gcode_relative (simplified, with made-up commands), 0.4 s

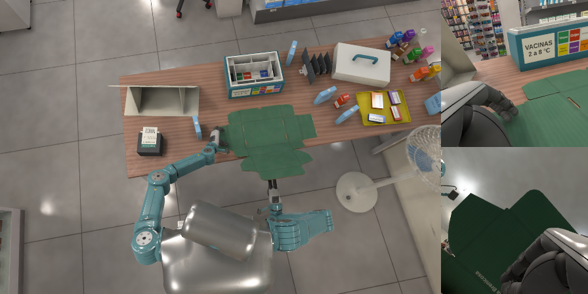R 341 -291 830, 97 1 -24, 24 1 97, 0, tips 14 39 123, 21 48 125, 4 49 125. L 581 -76 797, 18 -51 -84, -98 -19 -9, 60, tips 21 -13 124, 21 -89 126, 6 -87 124. Base. Camera 73 -11 2278, 29 -3 -96, -8 -100 0

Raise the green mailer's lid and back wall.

T1 G91 G1 X47.9 Y4.5 Z1.5 A0.1 B-0.2 C-0.1 S0.0
T2 G91 G1 X0.0 Y0.0 Z0.0 A0.0 B0.0 C0.0 S68.6
